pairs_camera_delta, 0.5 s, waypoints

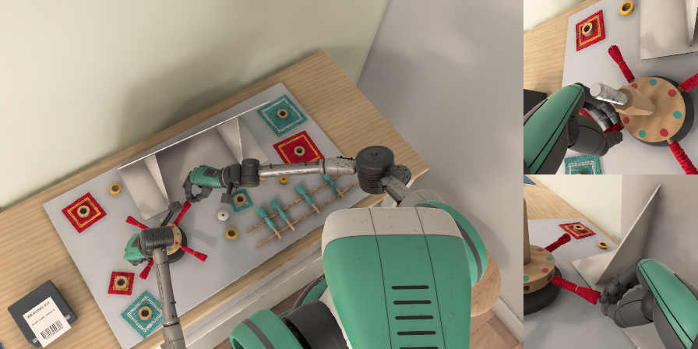R -202 68 1547, -40 60 69, -85 -52 -5, 0, tips 14 40 124, 23 48 125, 6 49 125, -10 41 60, -21 40 55. L -295 224 1451, 18 58 79, 89 25 -39, 8, tips 16 -34 125, 26 -57 126, 7 -57 126, -10 -43 56, -22 -42 51. Base. Camera 2261, 8 -47 -88

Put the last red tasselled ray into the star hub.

R: position x=+19 y=-11 z=-26 rotation rx=+0.3 ry=-0.5 rz=-0.4 grip=+23 thumb thumb_x=+0 thumb_y=-15 thumb_z=+0 index index_x=+2 index_y=+19 index_z=+1 middle middle_x=+0 middle_y=+17 middle_z=+0 ring ring_x=+0 ring_y=+0 ring_z=+4 little little_x=+0 little_y=-1 little_z=+4 | L: position x=-1 y=-6 z=-29 rotation rx=+0.1 ry=+0.1 rz=+0.1 grip=+14 thumb thumb_x=+0 thumb_y=+7 thumb_z=-1 index index_x=+0 index_y=-10 index_z=-1 middle middle_x=-1 middle_y=-11 middle_z=-1 ring ring_x=+0 ring_y=+2 ring_z=+4 little little_x=+0 little_y=+2 little_z=+2 | base forward=+0 left=+0 turn_left=+0.0
